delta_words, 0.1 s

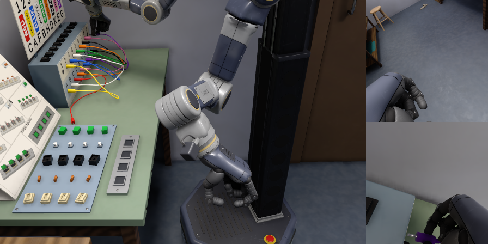R -426 620 1564, -23 97 -8, 25 14 96, 1, tips 15 34 106, 19 56 108, 7 45 63, -10 44 55, -22 42 51. L 72 575 493, -8 97 -22, -100 -7 6, 10, tips 18 -29 106, 18 -65 107, 6 -43 74, -10 -40 66, -22 -39 59. Base. Camera 1531, -2 58 81, 100 4 0

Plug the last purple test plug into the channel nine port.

R left 8 cw 1 close 1t501507496i501491495m500500500r500500500l501499500 L right 0 tipaway 0 open 1t500500500i500500500m500500500r500500500l500500499 B500500500
